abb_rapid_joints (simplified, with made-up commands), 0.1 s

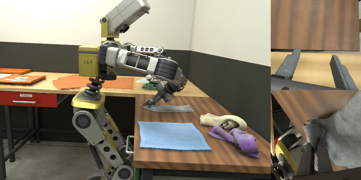R joints 83 38 -104 103 130 -65 -1, 302 -41 845, -56 48 -67, 51 -44 -74, 8. L joints 85 79 -85 108 116 -82 -75, 368 291 919, -10 -46 -88, -98 22 0, 55. Torso joints 355. Base. Camera 135 -1266 1184, 5 97 -22, 100 -4 5
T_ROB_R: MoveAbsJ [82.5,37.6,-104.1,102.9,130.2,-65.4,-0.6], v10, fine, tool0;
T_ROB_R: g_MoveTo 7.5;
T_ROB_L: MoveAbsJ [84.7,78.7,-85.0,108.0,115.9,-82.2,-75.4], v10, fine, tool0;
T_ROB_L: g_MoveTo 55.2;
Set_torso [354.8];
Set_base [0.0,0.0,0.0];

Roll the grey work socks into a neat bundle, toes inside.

T_ROB_R: MoveAbsJ [79.5,37.6,-103.6,98.2,134.0,-67.2,-6.0], v200, fine, tool0;
T_ROB_R: g_MoveTo 5.3;
T_ROB_L: MoveAbsJ [84.8,78.6,-85.0,108.0,115.9,-82.4,-75.3], v10, fine, tool0;
Set_torso [353.9];
Set_base [-0.1,0.0,0.0];
